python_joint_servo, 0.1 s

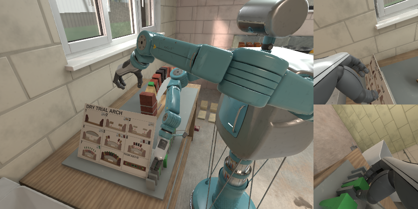R joints 78 2 -108 77 42 -36 29, 488 117 98, 26 -5 -96, 37 93 5, 24, tips 15 28 124, 21 66 125, 4 67 125. L joints 120 24 -100 80 98 -53 56, 579 13 458, -7 -39 -92, -98 19 -1, 50, tips 15 -15 124, 21 -79 125, 4 -79 125. Torso joints 364. Base. Camera 500 610 709, -3 -86 -50, -100 5 -2
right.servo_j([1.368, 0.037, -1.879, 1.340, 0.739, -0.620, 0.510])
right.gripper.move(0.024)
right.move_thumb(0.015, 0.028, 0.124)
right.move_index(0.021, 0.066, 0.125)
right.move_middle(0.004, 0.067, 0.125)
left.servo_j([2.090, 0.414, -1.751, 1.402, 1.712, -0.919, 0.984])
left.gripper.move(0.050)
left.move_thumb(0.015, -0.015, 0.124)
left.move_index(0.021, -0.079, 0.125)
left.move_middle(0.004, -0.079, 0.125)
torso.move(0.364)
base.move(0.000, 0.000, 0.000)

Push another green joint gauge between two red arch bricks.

right.servo_j([1.402, 0.054, -1.865, 1.385, 0.765, -0.647, 0.506])
right.gripper.move(0.009)
right.move_thumb(0.018, 0.054, 0.115)
right.move_index(0.021, 0.049, 0.119)
right.move_middle(0.005, 0.057, 0.122)
left.servo_j([2.091, 0.414, -1.751, 1.403, 1.712, -0.919, 0.985])
left.move_index(0.021, -0.079, 0.126)
